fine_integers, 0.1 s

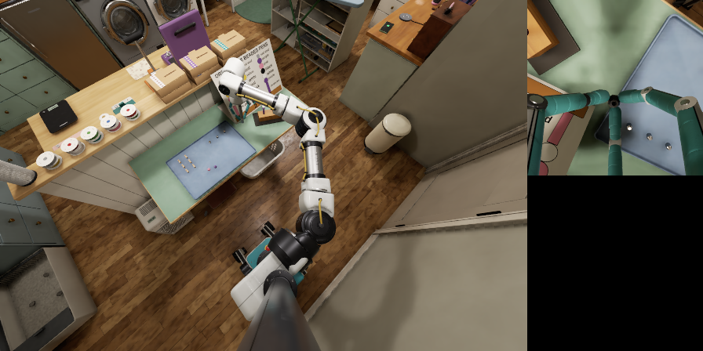R 692 -380 134, 0 0 -100, -2 100 0, 12, tips 0 -14 198, 10 6 199, -10 6 199. Base. Camera 129 -45 952, 27 -23 -93, -66 -75 0
69151,-38034,13389,-334,31409,78,1235,0,-1441,19840,1002,579,19879,-1012,597,19877,0,0,0

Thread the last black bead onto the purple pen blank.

69379,-43066,16523,-334,31414,-12,0,0,-1222,19811,605,325,19695,-530,367,19729,4,-4,0
